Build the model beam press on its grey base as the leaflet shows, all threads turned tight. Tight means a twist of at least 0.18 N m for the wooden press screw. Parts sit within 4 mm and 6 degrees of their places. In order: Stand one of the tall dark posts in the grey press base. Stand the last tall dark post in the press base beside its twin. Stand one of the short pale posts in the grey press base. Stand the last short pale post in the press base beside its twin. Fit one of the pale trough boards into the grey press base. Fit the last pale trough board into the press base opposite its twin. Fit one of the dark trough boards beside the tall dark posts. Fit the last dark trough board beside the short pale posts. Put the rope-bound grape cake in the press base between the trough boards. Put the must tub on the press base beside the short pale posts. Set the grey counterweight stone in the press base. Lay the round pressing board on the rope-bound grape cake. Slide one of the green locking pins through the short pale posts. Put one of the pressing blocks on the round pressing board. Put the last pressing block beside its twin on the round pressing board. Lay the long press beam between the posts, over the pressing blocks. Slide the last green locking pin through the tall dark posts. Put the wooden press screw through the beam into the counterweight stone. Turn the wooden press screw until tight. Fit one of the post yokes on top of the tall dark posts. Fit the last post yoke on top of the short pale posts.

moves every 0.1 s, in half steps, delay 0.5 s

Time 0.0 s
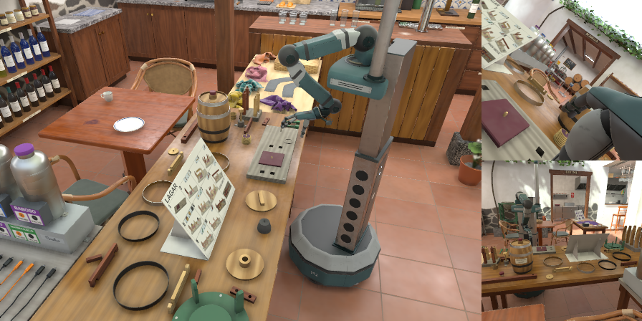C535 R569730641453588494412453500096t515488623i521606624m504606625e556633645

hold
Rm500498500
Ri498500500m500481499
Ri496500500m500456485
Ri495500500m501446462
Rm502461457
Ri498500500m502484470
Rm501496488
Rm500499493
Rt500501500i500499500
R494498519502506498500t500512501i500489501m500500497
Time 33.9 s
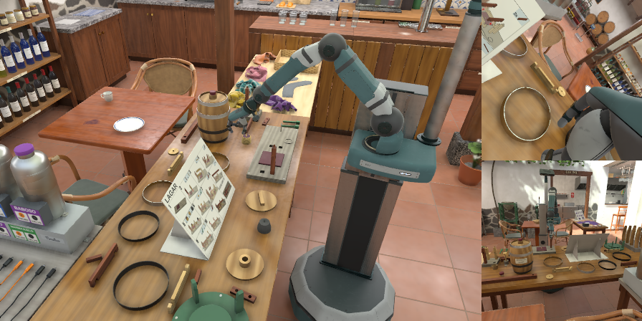C535 R494710608505598517403501523025t515519624i515574626m507543574e581603566

R500500500
B493500503
B482500509
B470500515
B459499521
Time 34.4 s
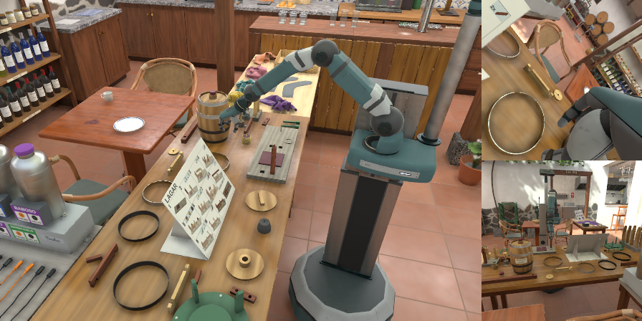C535 R488710610504598517403500523025t515519624i515574626m507543574e579605567

B449499526
R500500498 B442499528
B438498529
B437498532
B438498530
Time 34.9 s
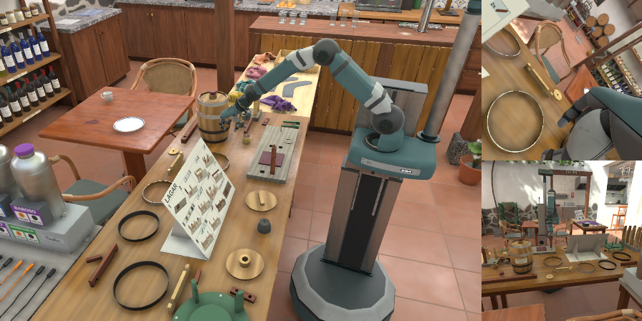C535 R490710614503598517402500520025t515519624i515574626m507543574e582605575

B441498528
B446499526
B455499521
B465499517
R499500498 B477499512
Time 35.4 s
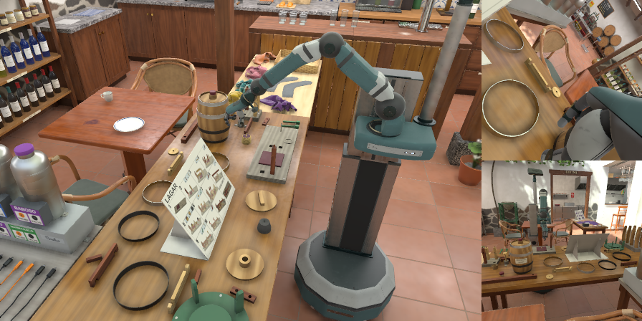C535 R495710626501598517400500508025t515519624i515574626m507543574e591605599

R500500500 B490500504
B493500498
B486500492
B473500485
B461501478
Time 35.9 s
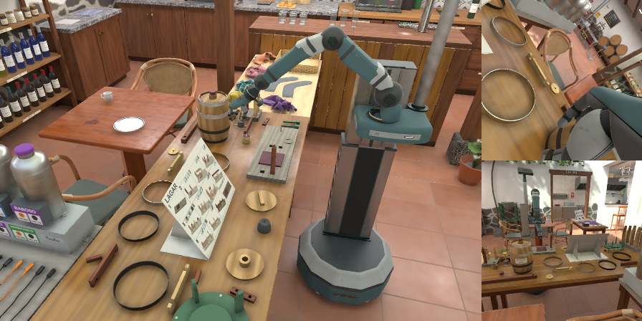C535 R498710636500599517400500500025t515519624i515574626m507543574e596605616

R501500504 B451501472
B445501469
B440502467
B437502465
B436502466
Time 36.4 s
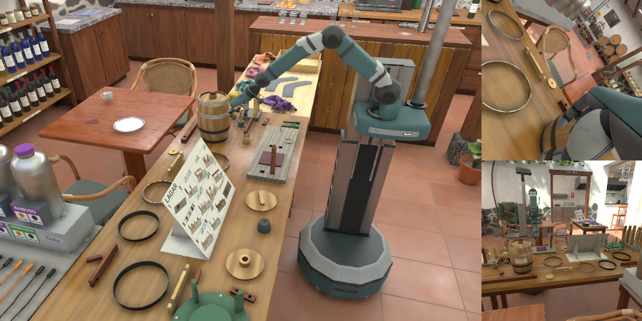C535 R500710650500598518400500502025t515519624i515574626m507543574e598605630

B439502468
B444502470
B452501475
B462501480
B473500485
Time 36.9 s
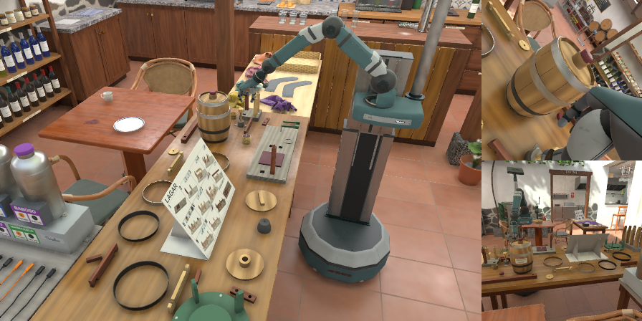C535 R513710701503598517401500515025t515519624i515574626m507543574e608605670

B485500492
hold
hold
hold
hold
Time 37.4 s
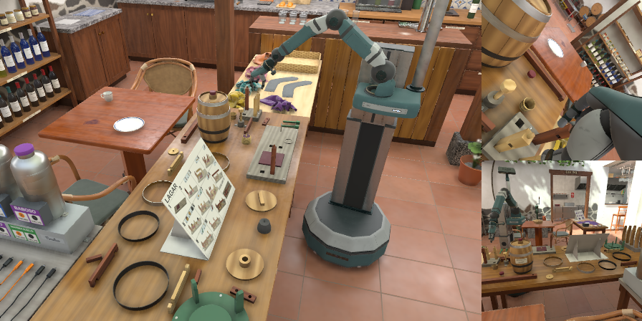C535 R528710742504599517403500525025t515519624i515574626m507543574e618605698

hold
hold
hold
hold
hold
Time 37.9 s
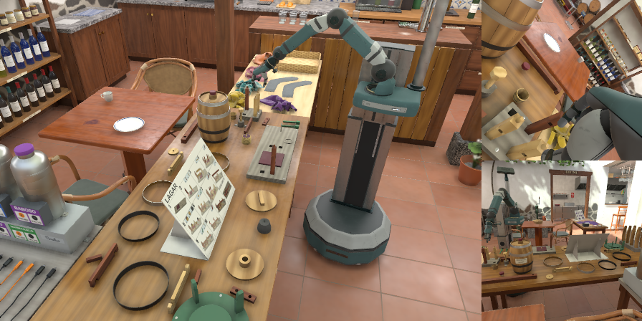C535 R529710745504598517403500525025t515519624i515574626m507543574e619605699

R474500514
R448500530
R436500540
R436500538
R448498530
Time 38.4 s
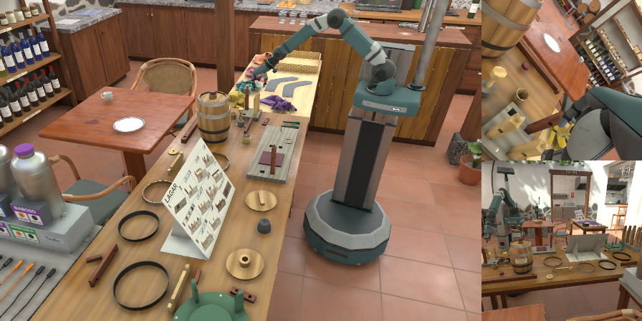C535 R529710745504598517403500525025t515519624i515574626m507543574e619605699

R460498524500502502500
R478500514
hold
hold
hold
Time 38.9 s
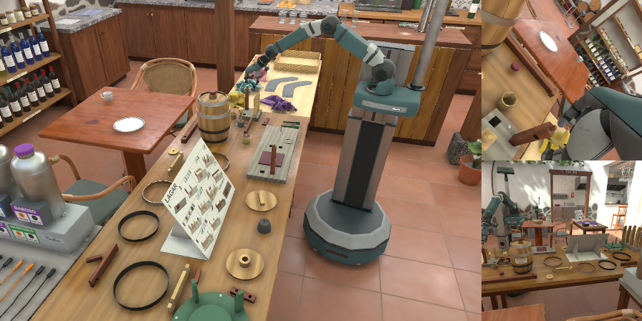C535 R515710753505598517403501525025t515519624i515574626m507543574e611619704

R500524498500498500500
R500546498
R500550498
R500540500
R500530500
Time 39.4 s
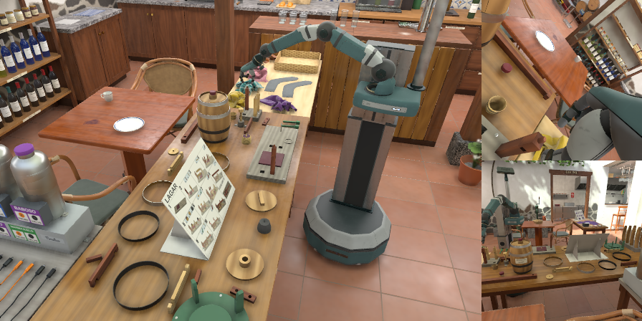C535 R511710755504599517404500526025t515519624i515574626m507543574e609622705

R500522500
hold
R500502500
hold
hold
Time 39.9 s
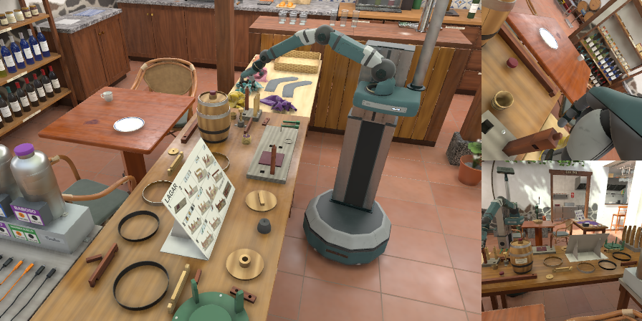C535 R511721755505598517403500526025t515519624i515574626m507543574e607628706

Rt500505500i500495500
hold
Rt500505500i500495500
Rt500504500i500494500
Rt500504500i500494500
Rt500504500i500494500
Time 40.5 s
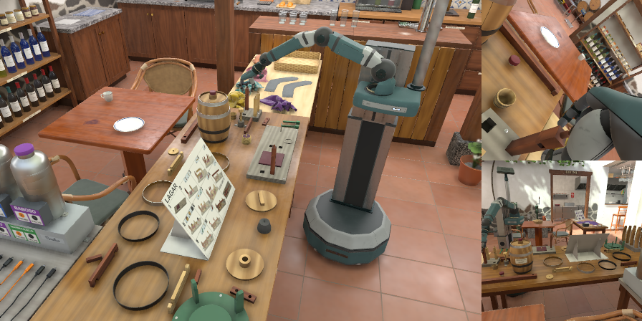C535 R511723755504598517403500526025t515519624i515574626m507543574e607629706

Rt499504500i500494500
Rt499504500i500494500
Rt500504500i501494500
Rt501504499i501495498
Rt501511497i502489496m500500497
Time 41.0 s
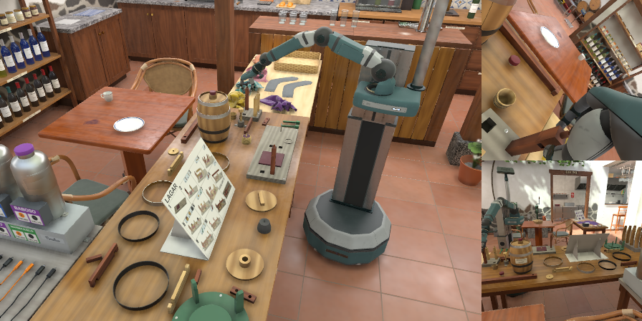C535 R511723755504598517403500526013t516527624i516565626m507543574e607629706

Rt502518494i503483493
R500492500t502518494i503483493m500500497
R500478500t502519494i503481493m500500497
R500456500m500500497
R502436500m500500497
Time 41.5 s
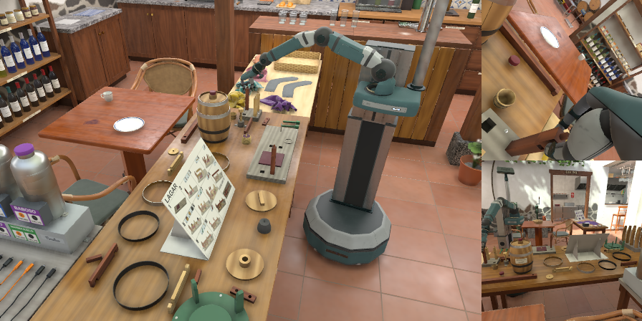C535 R511723755504598517403500526008t515529625i516560626m507543574e607629706

R502418500m500500497
R500404500
R500394500m500500497
R502390498
R516396496500500500500
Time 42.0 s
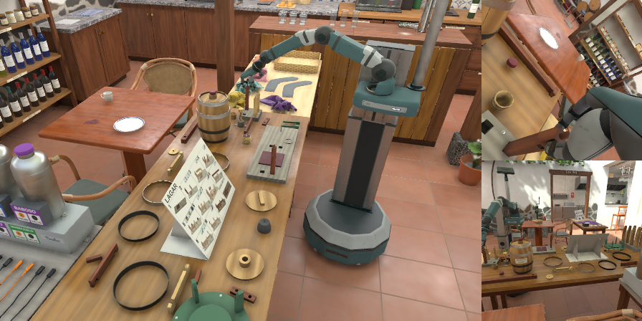C535 R511716755504598517403500526006t515530624i517559626m507544569e608624705

R540408490t503519494m500501498
R568432484500502498500
R590460477500504498500
R602484471500504500500
R606500469498506500500
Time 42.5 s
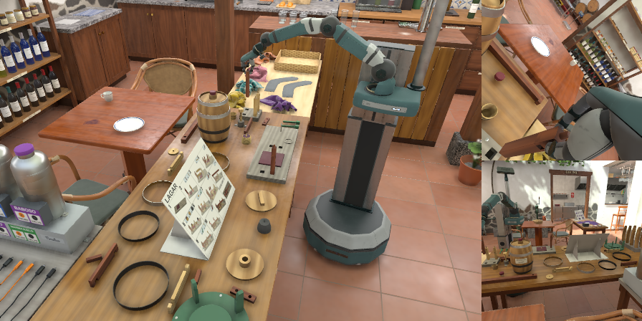C535 R512689755504598517403500526006t515530624i517559626m507544565e615611702

R596520471
R580544475500504498500
R552562486
R522568494
R506552500
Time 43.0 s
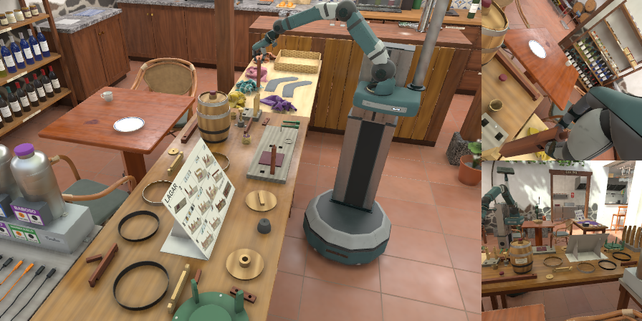C535 R533676749504598518404499528007t516530624i517559626m507545563e633590694

R500524500
hold
hold
hold
B502500500
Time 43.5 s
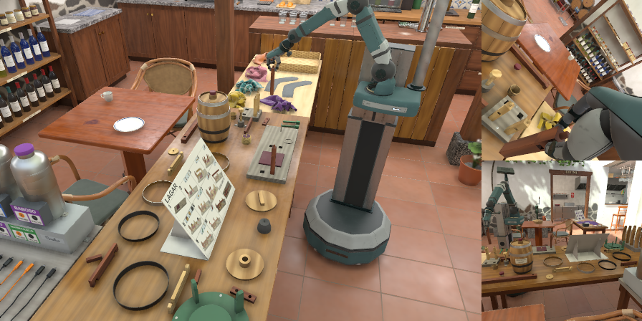C535 R548690744505598517405500531007t516530624i517559626m507545563e636588693

B507500501
B514500502
R500500498t504519494i501482493 B521500503
B528500504
B535500505
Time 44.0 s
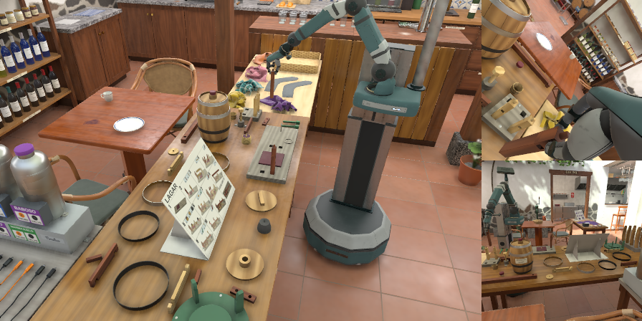C535 R548691744505598517405500531007t516530624i517559626m507545563e636588693

B542500506
B547500507
B553501507
B557501507
B562501505
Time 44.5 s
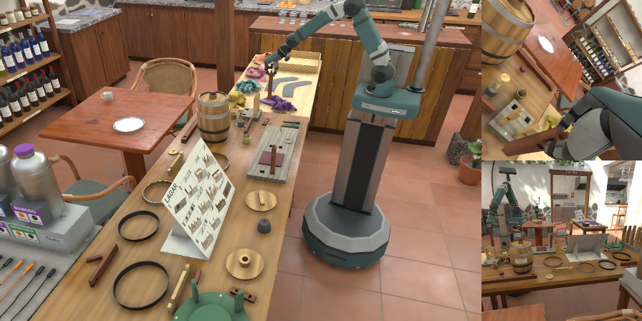C535 R543691734505598517405500530007t518530624i516559625m507545563e631588681

Rt500519494 B565500505
B567500506
B569501508
B571501509
B572501506
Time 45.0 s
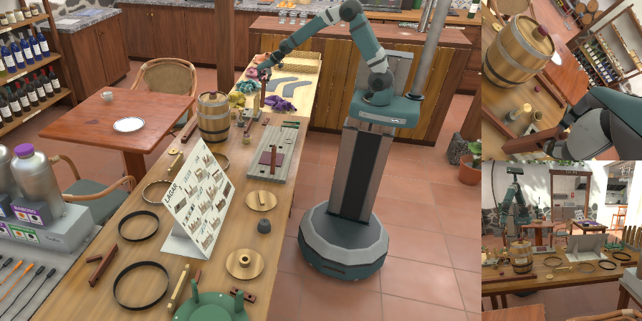C535 R530691705505598517404500528007t518530624i516559625m507545563e619588652

B571500506
B570500506
B568501507
B566501508
B562500506
